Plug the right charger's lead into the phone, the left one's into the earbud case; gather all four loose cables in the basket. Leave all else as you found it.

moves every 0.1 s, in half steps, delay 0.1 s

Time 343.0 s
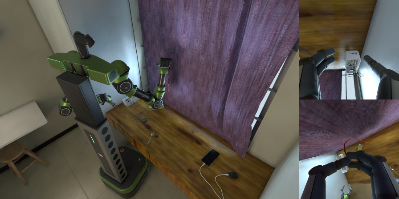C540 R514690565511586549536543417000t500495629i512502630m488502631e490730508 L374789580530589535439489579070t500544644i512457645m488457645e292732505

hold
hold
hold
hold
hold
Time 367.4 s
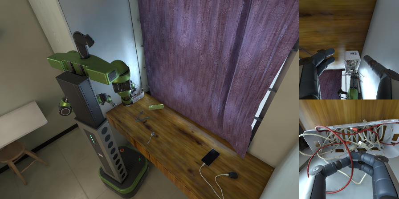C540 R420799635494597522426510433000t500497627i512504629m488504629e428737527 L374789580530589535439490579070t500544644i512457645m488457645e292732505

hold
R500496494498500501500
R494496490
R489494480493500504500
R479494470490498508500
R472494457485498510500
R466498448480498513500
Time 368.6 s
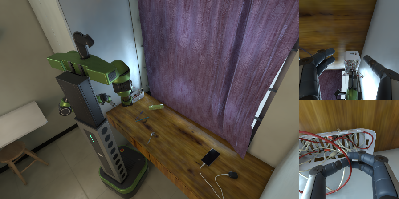C540 R410801621481598500427486433000t500497627i512504629m488504629e427738525 L374789580530589535439490579070t500544644i512457645m488457645e292732505

R479554478483498510500
R485554486490498508500
R492550492
R497538495
R499526498499500502500
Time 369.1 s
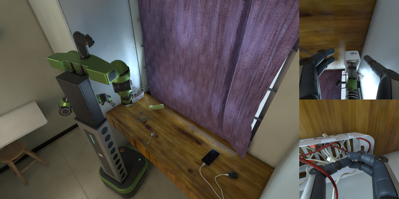C540 R406812617475596491430475433000t500497627i512504629m488504629e426736528 L374789580530589535439490579070t500544644i512457645m488457645e292732505

R501516496
R501508498
hold
hold
hold
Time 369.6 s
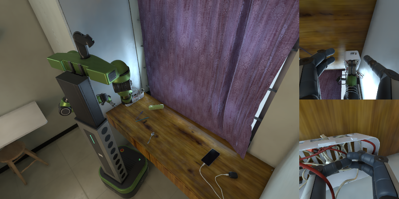C540 R406815617475596490430475434000t500497627i512504629m488504629e426735529 L374789580530589535439490579070t500544644i512457645m488457645e292732505

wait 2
R504492501502500499500t500502498i500498499m500498499
R507486504505500495500t500493501i500506501m500506501
R513474512510502492500t500485502i500514501m500514501
R518466517515502491500t500484502i500514501
R524456525520502489500t500485502i500514501m500514501
R527454530522502487500
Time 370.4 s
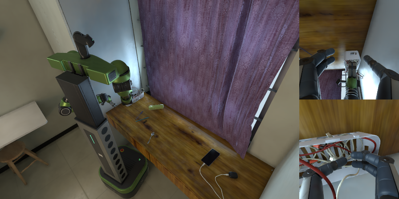C540 R407811619478597495428480433013t500485629i512514630m488514630e426736528 L374789580530589535439490579070t500544644i512457645m488457645e292732505

R530456535523502485500
R530462535523502485500
R530466535520502487500
R530470535520502487500
R529472532520502489500
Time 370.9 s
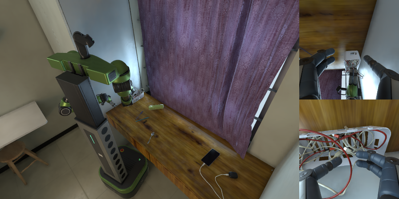C540 R414803627487599510427497432030t500476630i512523631m488523631e427738526 L374789580530589535439490579070t500544644i512457645m488457645e292732505

R524476527517502490500
R518482519512502493500
R511488511
R507492506505500497500
R504496501502500499500
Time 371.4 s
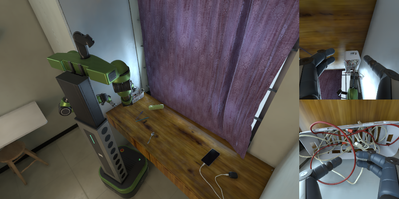C540 R418799633494598520426509434030t500476630i512523631m488523631e427737526 L374789580530589535439490579070t500544644i512457645m488457645e292732505

hold
hold
R494494490t500505500i500496500m500496500
R489492487i500495500m500495500
R489492487t500506500i500495500m500495500
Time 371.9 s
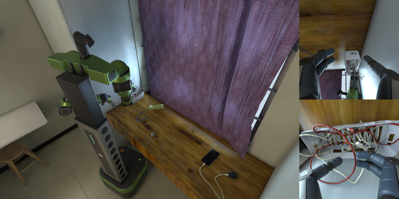C540 R418798633494598521426510434026t500478630i512521631m488521631e427738526 L374789580530589535439490579070t500544644i512457645m488457645e292732505

Rt500506500i500495500m500495500
Rt500506500i500495500m500495500
R501498496t500506500i500495500m500495500
Rt500506500i500495500m500495500
Rt500506500i500495500m500495500
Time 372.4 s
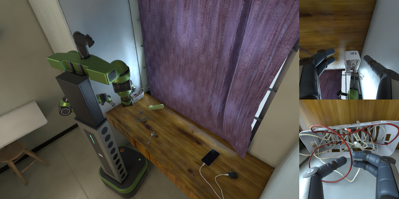C540 R417798632495598521426510434009t500487630i512514631m488514631e427738524 L374789580530589535439490579070t500544644i512457645m488457645e292732505

Rt500506500i500495500m500495500
Rt500506500i500495500m500495500
Rt500506500i500495500m500495500
Rt500506499i500494499m500494499
Rt500502499i500494499m500494499
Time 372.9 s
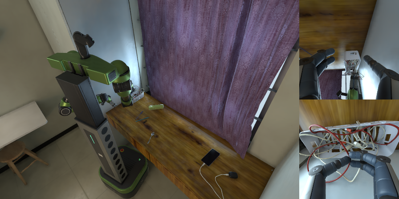C540 R417798632494598521426510434000t500494631i512508632m488508632e427738524 L374789580530589535439490579070t500544644i512457645m488457645e292732505

Rt500501498i500493499m500493499
Rt500506496i500497497m500496497
Rt500511493i500495495m500494495
Rt500515490i500492494m500492493
Rm500491494
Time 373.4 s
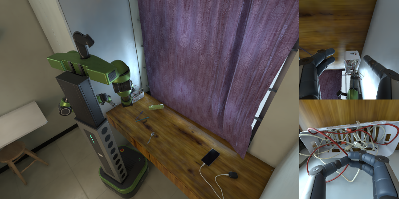C540 R417798632494598521426510434000t500495631i512506631m488506631e427738524 L374789580530589535439490579070t500544644i512457645m488457645e292732505

hold
hold
hold
R498498493498500501500
R493500488495500503500
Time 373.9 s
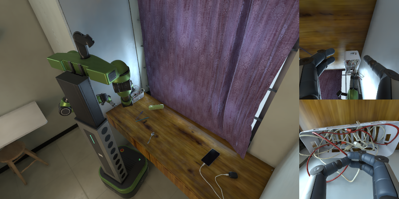C540 R417798632494598521426510434000t500496630i512505630m488506631e427738524 L374789580530589535439490579070t500544644i512457645m488457645e292732505

R485502477490498508500
R480504466487498511500
R472508455479498515500
R468514448475498516500
R464518447472498520500
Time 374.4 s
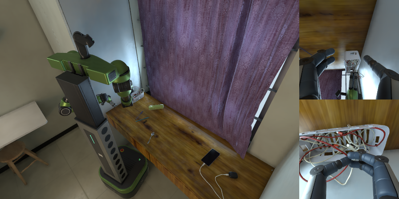C540 R413799626488599512426499433000t500497630i512505630m488506631e427739523 L374789580530589535439490579070t500544644i512457645m488457645e292732505

R466524450470496521500
R469532459472496520500
R475540469475496518500
R482548481480498513500
R490552491487500511500
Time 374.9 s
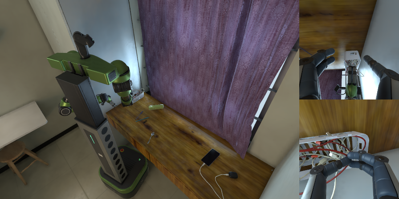C540 R406806617475597492429476433000t500497630i512505630m488506631e427738525 L374789580530589535439490579070t500544644i512457645m488457645e292732505

R495552495492500506500
R499544498
R501532498
R501522498
R501510498500500500500
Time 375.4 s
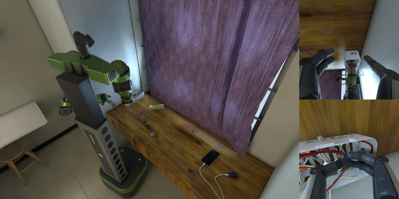C540 R405815616471595488431470434000t500497630i512505630m488506631e427735530 L374789580530589535439490579070t500544644i512457645m488457645e292732505

R501504498
hold
hold
hold
hold
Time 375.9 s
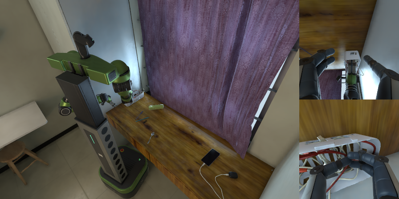C540 R405816617471595487430470435000t500497630i512505630m488506631e426734531 L374789580530589535439490579070t500544644i512457645m488457645e292732505

R502498499t500510492i500493496
R506498502t500502496i500501498m500500498
R509498504t500486499i500513500m500513500
R509498506t500476500i500519500m500522500
R509498506t500477501i500523501m500521501
R509496506t500483501i500516501m500515501
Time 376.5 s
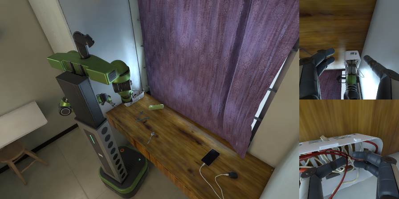C540 R406816617471595487430470435022t500480629i512519630m488521630e427733532 L374789580530589535439490579070t500544644i512457645m488457645e292732505

R511496507t500489500m500507500
R511496507t500492500i500503500
R511498507
R509498506t500497500
R507498504
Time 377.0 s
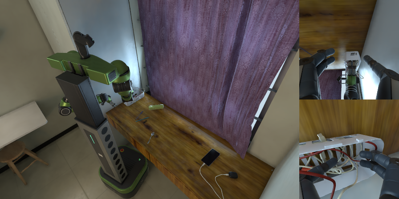C540 R408816619471595487430470435048t500466629i512530630m488531631e427732534 L374789580530589535439490579070t500544644i512457645m488457645e292732505

Rt500499500
Rt500501500
hold
Rt500502500
hold
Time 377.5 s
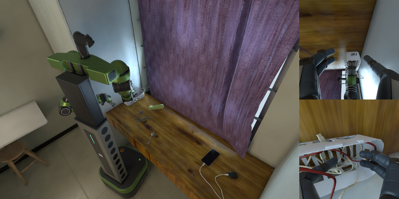C540 R409816620471595487430470435047t500466629i512530630m488531631e428731534 L374789580530589535439490579070t500544644i512457645m488457645e292732505

Rt500502501
hold
hold
hold
hold
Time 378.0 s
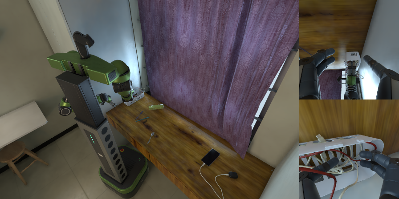C540 R409816620471595487430470435045t500469630i512530630m488531631e428731534 L374789580530589535439490579070t500544644i512457645m488457645e292732505

R502494501
R506486502
R511472505
R517458507t500500499
R522444510
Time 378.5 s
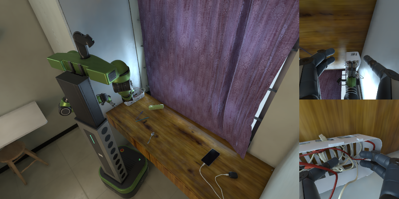C540 R410813621471595487430470435045t500469630i512530630m488531631e428732534 L374789580530589535439490579070t500544644i512457645m488457645e292732505

R524434512502500501500
R524426512509500498500
R520422511518502496500
R511420511530504496500
R506422510540506496500
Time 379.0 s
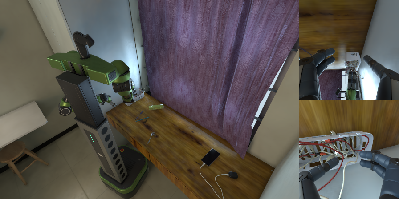C540 R414799624473596493430475433045t500469629i512530630m488531631e430734531 L374789580530589535439490579070t500544644i512457645m488457645e292732505

R500428508545506495500
R498438506543506495500
R499454504534504497500
R499468504524502496500
hold
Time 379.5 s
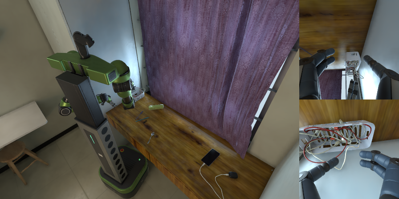C540 R414786626476595521427497432045t500469629i512530630m488531631e431742519 L374789580530589535439490579070t500544644i512457645m488457645e292732505

R498490499506500500500
hold
hold
hold
R499502502504500501500t500504500i500496500m500496500
R498508508510502503500i500495500m500495500
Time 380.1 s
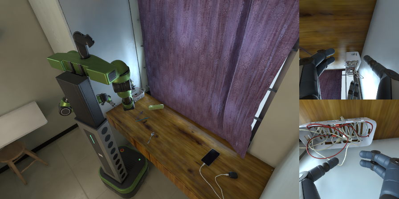C540 R414785627477594525427500432044t500469629i512530630m488531631e431743517 L374789580530589535439490579070t500544644i512457645m488457645e292732505

R493516519517502505500t500504500i500495500m500495500
R490522528525502507500t500504500i500495500m500495500
R487530534529502508500t500504500i500495500m500495500
R486534536527504507500t500504500m500496500
R486534531521502508500t500502499m500498499
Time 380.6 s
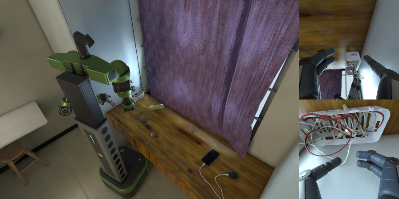C540 R412789633474589538425506434030t500476629i512523630m488523631e431743515 L374789580530589535439490579070t500544644i512457645m488457645e292732505

R487534527513502506500t500502500m500499500
R489530520508500502500t500503499i500498499m500497499
R490526514t500501501i500500501m500499500
R494520509
R497514505i500500501
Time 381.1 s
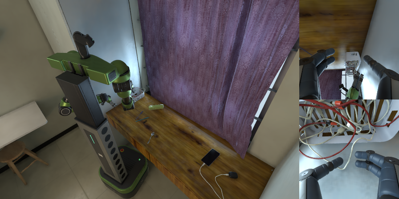C540 R410796638472585545425510435025t500478629i512521631m488520630e430742517 L374789580530589535439490579070t500544644i512457645m488457645e292732505

hold
hold
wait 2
Rt500505500i500494500m500496501
hold
Rt500505500i500494499m500495500
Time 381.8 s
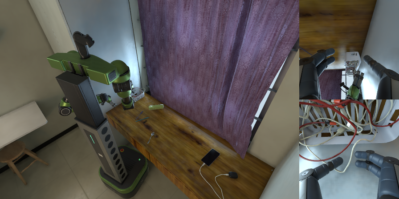C540 R409797639472585545425510435023t500479629i512520631m488520630e430742518 L374789580530589535439490579070t500544644i512457645m488457645e292732505

Rt500505500i500494500m500495500
Rt500505500i500495500m500495500
Rt500505500i500495500m500495500
Rt500505500i500494500m500495500
Rt500505500i500495500m500495500
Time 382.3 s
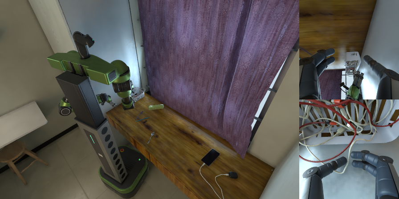C540 R409797639472585545425510435007t500487629i512511631m488512631e430742518 L374789580530589535439490579070t500544644i512457645m488457645e292732505

Rt500505500i500494500m500495500
Rt500505500i500494499m500495500
Rt500506500i500494499m500494500
Rt500501499i500494499m500494499
Rt500502498i500497498m500496498
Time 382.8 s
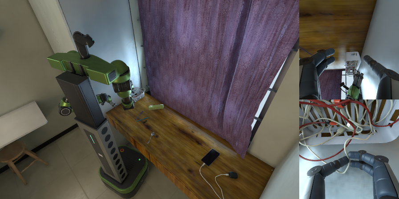C540 R409797639472585545425510435000t500492631i512506632m488507632e430742518 L374789580530589535439490579070t500544644i512457645m488457645e292732505

Rt500507495i500494496m500495496
Rt500512493i500492494m500493495
Rt500514491i500490493m500492494
Rt500512492m500492495
Ri500491495
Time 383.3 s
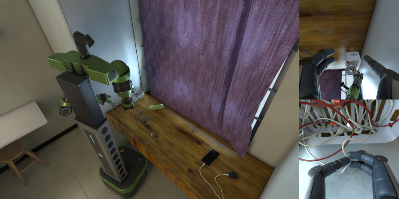C540 R409797639472585545425510435000t500494629i512504631m488504630e430742518 L374789580530589535439490579070t500544644i512457645m488457645e292732505

hold
hold
hold
R503494495498500499500
R507488489494500498500
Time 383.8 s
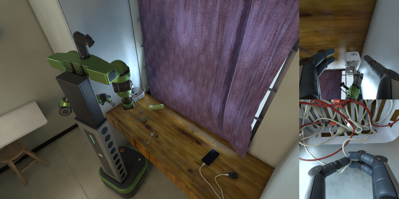C540 R409797639472585545425510435000t500495629i512504631m488504630e430742518 L374789580530589535439490579070t500544644i512457645m488457645e292732505

R515482481489500495500
R524478471481500493500
R531480461472498488500
R535486453465498484500
R530500450461498483500
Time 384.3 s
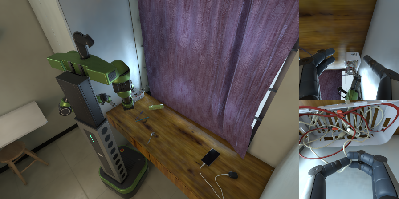C540 R413795635475590537425506434000t500495629i512504631m488504630e430742518 L374789580530589535439490579070t500544644i512457645m488457645e292732505

R522514448459498483500
R509532451459498483500
R498544454461496483500
R489554464465498484500
R487560472470498488500
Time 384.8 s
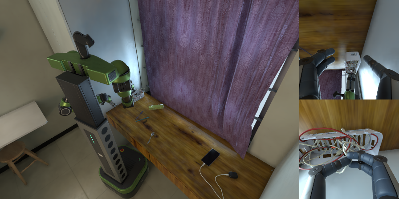C540 R417799624486599510426496432000t500495629i512504631m488504630e429740523 L374789580530589535439490579070t500544644i512457645m488457645e292732505

R486562484477500492500
R488564491485500494500
R491558496
R495550495
R499536496
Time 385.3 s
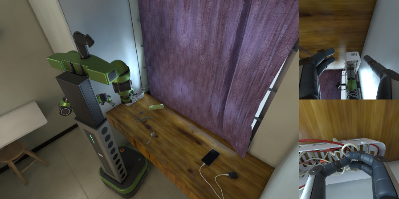C540 R414812621492600494426490433000t500495629i512503631m488504630e425734531 L374789580530589535439490579070t500544644i512457645m488457645e292732505

R499524496
R501512498
hold
hold
hold
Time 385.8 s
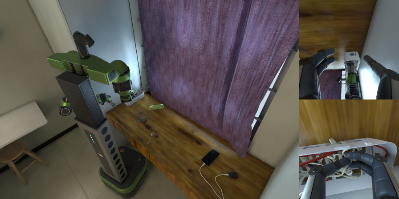C540 R414817621492600494426490433000t500495629i512504631m488504630e425732533 L374789580530589535439490579070t500544644i512457645m488457645e292732505

hold
hold
hold
R502498499t500506495i500496496m500496497
R502498501t500492500i500509500m500509500
R504498501t500477501i500522500m500519500
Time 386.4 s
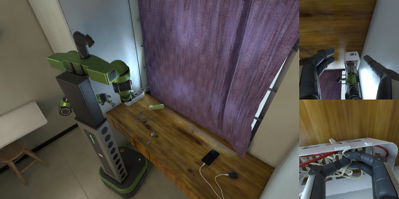C540 R414817621492600494426490433000t500495628i512504630m488504630e425732533 L374789580530589535439490579070t500544644i512457645m488457645e292732505

R504498501t500478502m500524501
R506498502t500480501i500520501m500520501
R506496502t500488500i500511500m500511500
Rt500492500
R504496501
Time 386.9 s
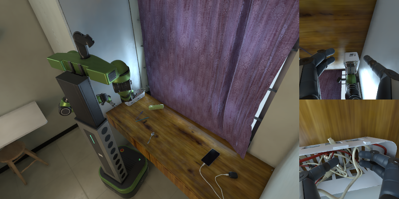C540 R415817621492600494426490433044t500468629i512529631m488530631e425732534 L374789580530589535439490579070t500544644i512457645m488457645e292732505

R504496501
R503498503
R504498501
hold
Rt500501500
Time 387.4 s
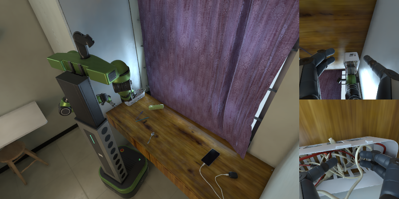C540 R415817622492600494426490433047t500466629i512531630m488530630e425731534 L374789580530589535439490579070t500544644i512457645m488457645e292732505

hold
hold
Rt500501500
hold
R499498498t500501500
